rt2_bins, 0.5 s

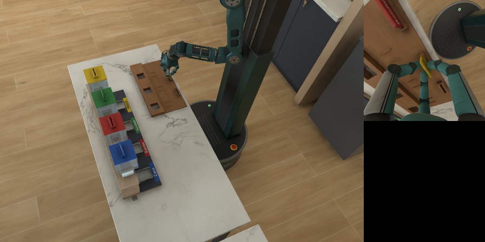R 282 -150 45, 0 0 -100, -49 87 0, 17, tips 0 -16 153, 14 8 153, -15 8 153. Base. Camera 758 933 1347, -27 -49 -83, -92 40 6

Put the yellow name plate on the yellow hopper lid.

0 128 128 128 128 128 128 255 128 130 128 126 127 128 134 125 128 128 128 128
